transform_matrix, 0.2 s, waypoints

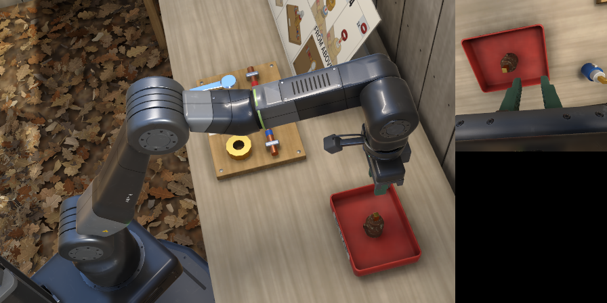R 482 -447 120, 0 0 -100, 64 77 0, 30. Base. Camera 3 -698 1090, 30 45 -84, 68 -72 -14
matrix: -0.766 0.643 -0.002 0.482 0.643 0.766 0.001 -0.447 0.003 -0.001 -1.000 0.120; gripper: 0.030
base: 0.000 0.000 0.000

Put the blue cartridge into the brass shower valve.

matrix: -0.766 0.643 0.001 0.521 0.643 0.766 0.001 -0.417 0.000 0.001 -1.000 0.117
